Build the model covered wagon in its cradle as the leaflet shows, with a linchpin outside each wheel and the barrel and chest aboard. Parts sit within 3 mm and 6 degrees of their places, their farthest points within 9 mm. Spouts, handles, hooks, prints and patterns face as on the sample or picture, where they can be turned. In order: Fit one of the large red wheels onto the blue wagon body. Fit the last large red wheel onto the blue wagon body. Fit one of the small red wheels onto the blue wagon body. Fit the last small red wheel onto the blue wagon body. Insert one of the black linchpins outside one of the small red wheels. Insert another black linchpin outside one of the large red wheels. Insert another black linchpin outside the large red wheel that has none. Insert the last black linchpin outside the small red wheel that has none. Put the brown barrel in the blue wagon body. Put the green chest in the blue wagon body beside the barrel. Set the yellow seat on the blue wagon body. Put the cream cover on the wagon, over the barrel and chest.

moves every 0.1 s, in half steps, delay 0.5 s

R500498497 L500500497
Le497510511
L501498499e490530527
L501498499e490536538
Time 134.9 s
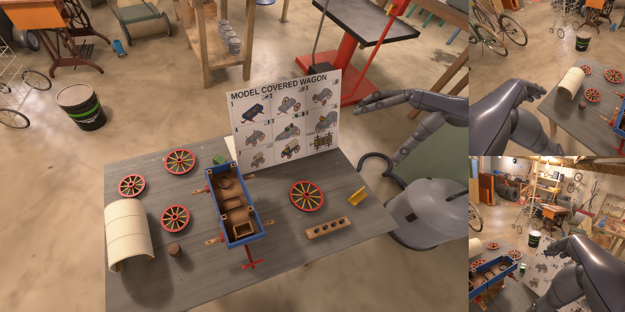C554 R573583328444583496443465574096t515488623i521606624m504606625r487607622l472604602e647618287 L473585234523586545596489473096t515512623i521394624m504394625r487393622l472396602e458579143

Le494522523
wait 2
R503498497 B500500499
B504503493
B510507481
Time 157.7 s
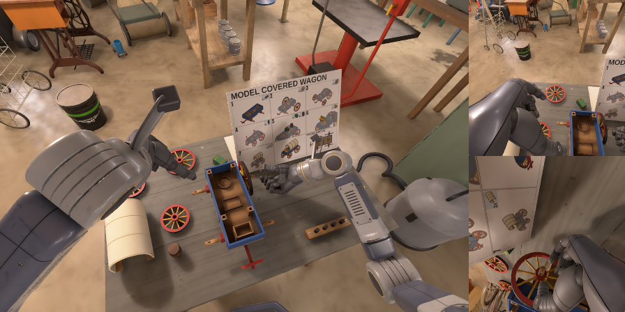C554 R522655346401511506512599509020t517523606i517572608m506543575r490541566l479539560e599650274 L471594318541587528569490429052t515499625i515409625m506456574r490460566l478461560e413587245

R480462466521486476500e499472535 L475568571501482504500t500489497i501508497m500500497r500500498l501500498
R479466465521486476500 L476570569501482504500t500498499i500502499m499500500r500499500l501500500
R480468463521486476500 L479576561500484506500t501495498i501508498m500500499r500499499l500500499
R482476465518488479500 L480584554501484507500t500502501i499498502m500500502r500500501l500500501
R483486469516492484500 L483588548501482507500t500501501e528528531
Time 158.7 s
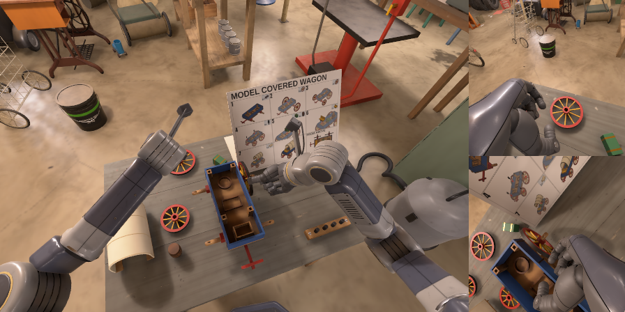C554 R513637328417555496545572553020t517523606i517572608m506543575r490541566l479539560e596639288 L457637354524590536588495452018t516477606i517431607m506456574r490460566l479461559e424604260

L489562531500492503500e538518527
L492542520501496501500
hold
L500500500
hold
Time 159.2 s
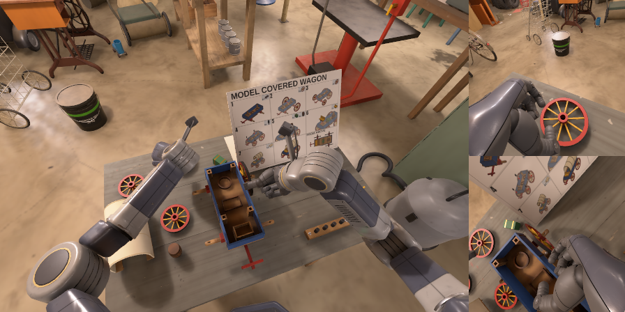C554 R512637327419558496546569556020t517523606i517572608m506543575r490541566l479539560e595638289 L452662367515591538594499466020t516477607i517428608m506456574r490460566l479461560e434612269

hold
hold
hold
L503496497
hold
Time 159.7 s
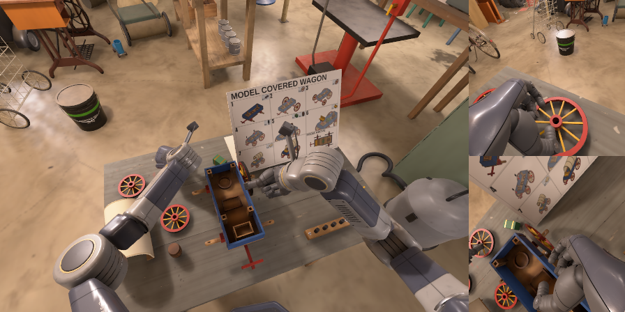C554 R512637327418558496546569556020t517523606i517572608m506543575r490541566l479539560e595638289 L450669371513591539595500468020t516477607i517428608m506456574r490460566l479461560e437614271

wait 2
L503506500500486500500
L503514503500474500500
L504518504499472501500
L504520504499474501500
L503524506500484500500
L501528507
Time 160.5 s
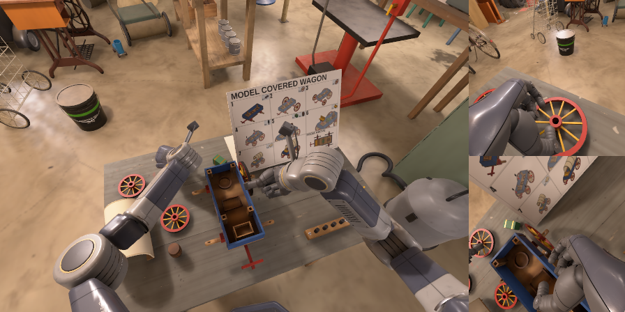C554 R512637327418558496546569556020t517523606i517572608m506543575r490541566l479539560e595638289 L451669371513591539595500470020t516477607i517428608m506456574r490460566l479461560e439614272

L500526506
L500518503
L501508501
hold
hold
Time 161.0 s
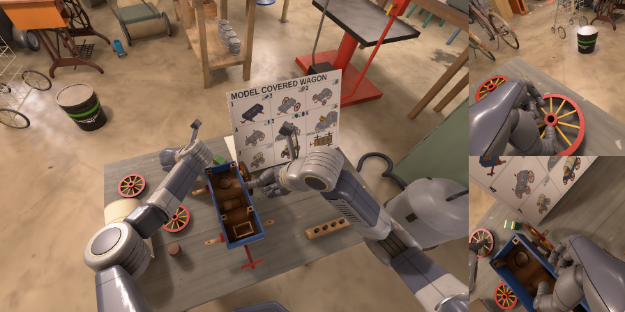C554 R512637327418558496546569556020t517523606i517572608m506543575r490541566l479539560e595638289 L451676373504592540599500490020t516477607i517428608m506456574r490460566l479461560e448616277

Lt501495500i501505500
hold
Li501505500
Li500504500
Li500504500
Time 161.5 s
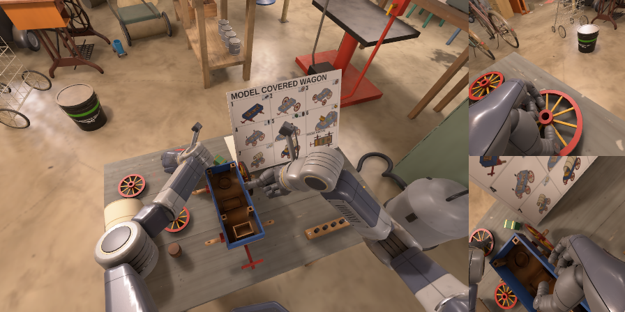C554 R512637327418558496546569556020t517523606i517572608m506543575r490541566l479539560e595638289 L451679374504592540599500490020t516477606i517428607m506456574r490460566l479461560e450617278

Lt500498500i500504500
Lt500497500i500504501
Lt500498500i500500501
Lt500496498i501503498m500500499r500500499l500500499
Lt500492497i501508496m500500497r500500497l500500497
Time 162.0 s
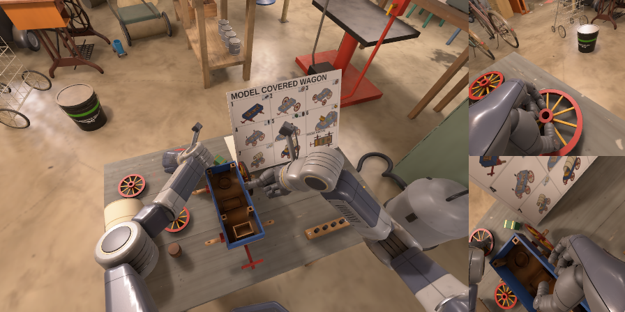C554 R512637327418558496546569556020t517523606i517572608m506543575r490541566l479539560e595638289 L451679374504592540599500490012t518473606i518435607m506456574r490460566l479461560e450617278

Lt501489495i502511494
Lt501490496m500500497r500500497l501500497
Lt501489496i502512495m500500497r500500497
Lm500500497r500500497l501499498
Lm500500497r500500497l500500498
hold
